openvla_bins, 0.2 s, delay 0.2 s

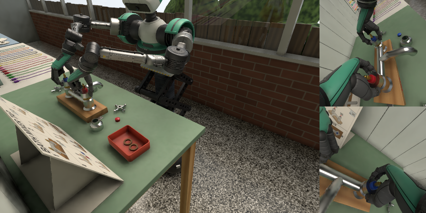R -467 -125 955, 5 82 57, -75 41 -52, 39, tips 15 19 124, 24 73 125, 7 73 125, -10 41 58, -22 41 52. L -334 -61 853, 5 83 56, 95 14 -28, 38, tips 15 -19 125, 24 -72 126, 6 -71 125, -10 -41 57, -21 -40 52. Base. Camera 1380, -4 -82 -56

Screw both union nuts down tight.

127 128 128 130 166 154 63 129 128 128 128 128 128 128 128 128 128 129 127 128 128 128 128 128 128 130 165 155 61 128 128 128 128 128 128 128 128 128 127 127 127 127 127 127 128 128 128
